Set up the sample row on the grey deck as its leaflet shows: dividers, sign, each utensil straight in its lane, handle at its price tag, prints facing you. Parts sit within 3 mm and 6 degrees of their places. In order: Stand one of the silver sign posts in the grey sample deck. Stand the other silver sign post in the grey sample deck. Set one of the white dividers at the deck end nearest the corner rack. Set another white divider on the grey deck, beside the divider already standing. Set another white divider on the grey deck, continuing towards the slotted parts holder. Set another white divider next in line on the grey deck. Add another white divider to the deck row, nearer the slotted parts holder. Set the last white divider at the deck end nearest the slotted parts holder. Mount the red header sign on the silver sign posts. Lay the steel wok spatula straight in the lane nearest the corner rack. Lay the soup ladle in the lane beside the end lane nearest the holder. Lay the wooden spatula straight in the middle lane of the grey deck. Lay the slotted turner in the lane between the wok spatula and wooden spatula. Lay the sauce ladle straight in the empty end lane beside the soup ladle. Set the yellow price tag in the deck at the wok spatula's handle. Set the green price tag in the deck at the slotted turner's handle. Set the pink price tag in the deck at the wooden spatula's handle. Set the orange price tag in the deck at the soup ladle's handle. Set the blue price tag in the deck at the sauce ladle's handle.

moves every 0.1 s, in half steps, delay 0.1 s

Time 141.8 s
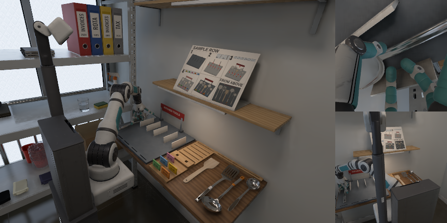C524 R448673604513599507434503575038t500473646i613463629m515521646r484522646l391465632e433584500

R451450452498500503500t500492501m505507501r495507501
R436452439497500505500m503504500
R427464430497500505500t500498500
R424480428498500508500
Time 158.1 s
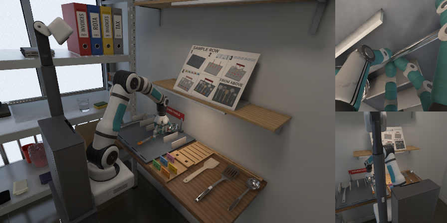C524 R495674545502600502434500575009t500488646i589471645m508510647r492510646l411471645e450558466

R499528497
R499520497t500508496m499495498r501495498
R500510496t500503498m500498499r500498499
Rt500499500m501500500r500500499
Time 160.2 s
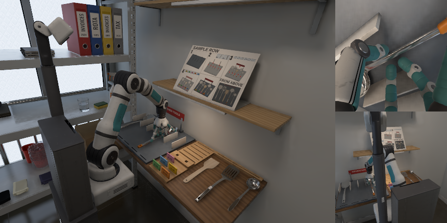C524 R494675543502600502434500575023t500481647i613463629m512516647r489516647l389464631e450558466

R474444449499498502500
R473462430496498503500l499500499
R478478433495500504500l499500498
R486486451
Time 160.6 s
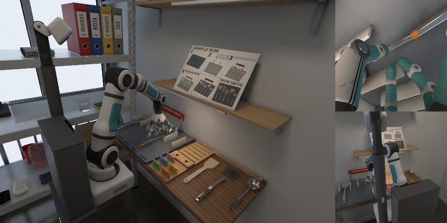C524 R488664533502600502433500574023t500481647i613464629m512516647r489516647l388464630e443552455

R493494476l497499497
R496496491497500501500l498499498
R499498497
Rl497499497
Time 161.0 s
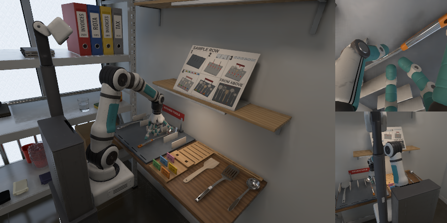C524 R486662527500600500433500574023t500481647i613464629m512516647r489516647l390464632e441550450

hold
Rt500490504m506508503r494508504
Rt500467507m519527506r481527507l497499497
Rt500450505m528539505r469543504
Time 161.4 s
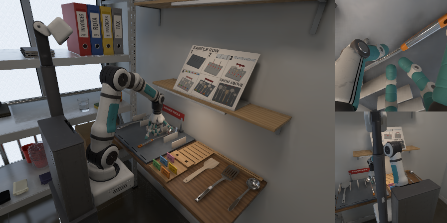C524 R486662527500600500433500574035t500474649i613464629m515520649r485520649l389464631e441550450

Rt500450498m533546497r467546497
Rt500462493m525534493r476533493
Rt500477493
hold
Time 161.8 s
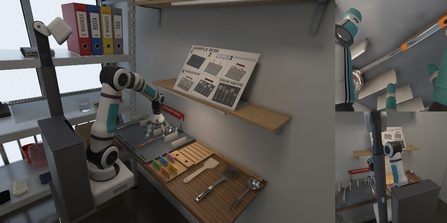C524 R486662527500600500433500574153t500415649i613464629m550568649r450569649l389464630e441550450

hold
hold
R520500481t500507500m499499499r501499499l499500499
R542502462t500510501m497496500r503496500
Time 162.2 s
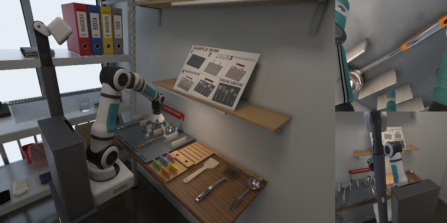C524 R486662527500600500433500574158t500409646i613464629m553573647r448572647l388464630e441550450

R564504442t500512500m495493500r505493500
R580504430t500510500m494492500r505492500l498499498
R587504422t500507500m494492500r506492500
R587504418t500505500m494492500r506492500
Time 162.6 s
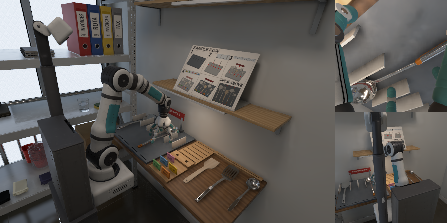C524 R499663516500600500433500574143t500422647i613464629m547565647r453565647l389464631e443550447

R585502417t500504500m494492500r506492500
R584500414t500505500m494491500r506492500
R585500412t500506500m493491500r506492500
R584502414t500507500m493491500r506491500
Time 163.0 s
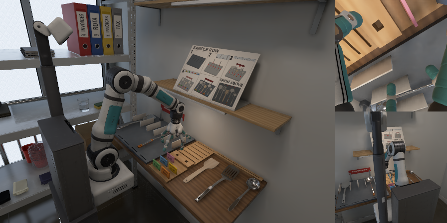C524 R518664499499600500433500574122t500429647i613464629m540555647r460555647l388464630e448551444

R585506417t500508500m493491500r506491500
R587510422t500508500m493491500r506491500
R585514433501502498500t500508500m493490500r507491500
R582516443503502495500t500508500m494492500r507491500
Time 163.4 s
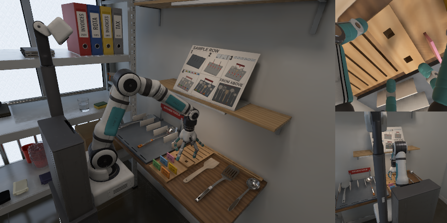C524 R537666481499600500433499574098t500438647i613464629m532544647r467545647l388464630e457553442

R580518451t500508500m497496500r503496500
R577520456503500495500t500509500m498497500r503496500
R565520465503500495500t500505500
R549514474501500494500t500506500
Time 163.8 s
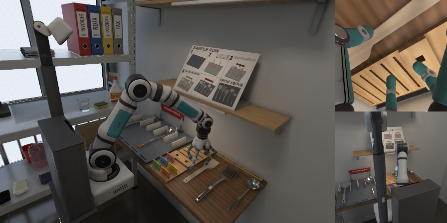C524 R554670470502600503434499575079t500449647i613464629m526537647r473537647l388464630e469558441

R523506488t500502499m499498499r501498499
R505500496t500506499i498500502m497496499r503496499l501500500
Rt500501500i499500500m501500500r500500499l499500499
Rt500504500i499500500m499498500r501499500l499500499
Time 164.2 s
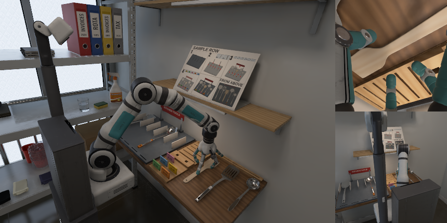C524 R561672467504600503434500575071t500454646i613464629m525534646r475534647l389464631e473560441

Rt500500501i501500499m501502500r498502500l496499496
Rt500501500m501502500
R497498501t500499500
hold
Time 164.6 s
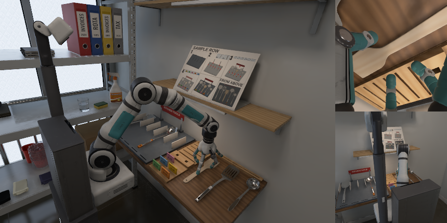C524 R561672467504600503434500575071t500457647i613464629m525535646r474535646l390464632e473560441

R497500501
hold
R498498499
hold
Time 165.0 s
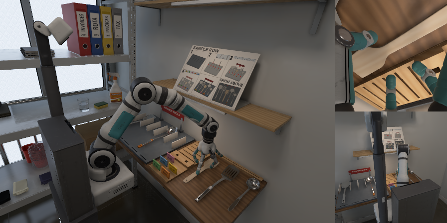C524 R561672467504600503434501575072t500456647i613464629m526536646r474535646l390464632e473560441

R498508499
R498528499
R500544500
R501550498
R503542495
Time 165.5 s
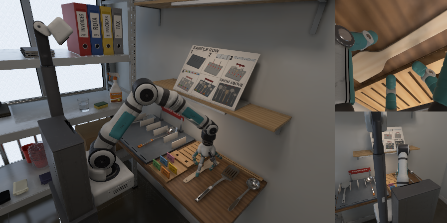C524 R561678467504600503434500575072t500456647i613464629m526536646r474535646l390464632e475562442

R506528490
R511514483
R517504477
R517494477
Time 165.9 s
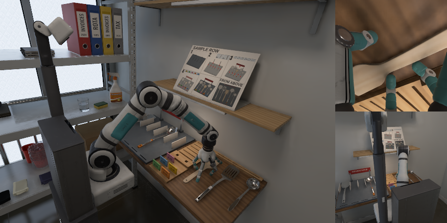C524 R563685465504600503434500575072t500456647i613464629m526536646r474535646l390464632e480565441

R511486483
R496480486500498500500t500504496m498497496r503497496l497499497
R474478485499496502500t500507492m496494492r505494492
R459480484498496503500t500509489m494492489r506493489
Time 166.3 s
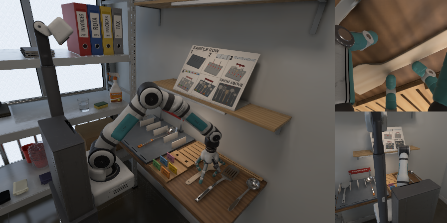C524 R564682461504600503433500574067t500459644i613464629m524534644r476533644l390464632e478563440

R452484483495496504500t500510490m494492490r506492490
R451486482495494504500t500508495m500501500r499501500
R453486481498494503500t500500501i498500502m500500501r500500501l499500499
R459488479498496503500t500494504i500499500m500500498r500500498l498499498
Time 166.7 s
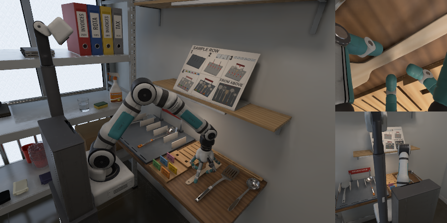C524 R554679458501600501430500571049t500470634i613464629m520528636r480527636l390464632e470558438

R468488480t500497499m498497496r502497496
R479490484t500504496i501500499m498497497r502497497l497499497
R490494492t500506496m498496499r502497499
hold
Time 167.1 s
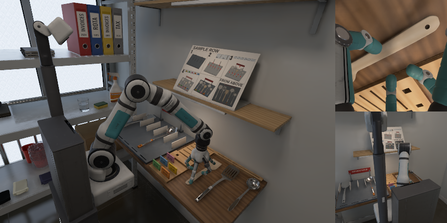C524 R548677454500600500429500571046t500469633i612463630m518525633r482525633l390464631e467556436

Ri501500499m499498500
hold
Rt500497502
Rt500499500i500500499m498498499r502497499l499500499
Rt500501500i502499497m499500500r500499500l496499497
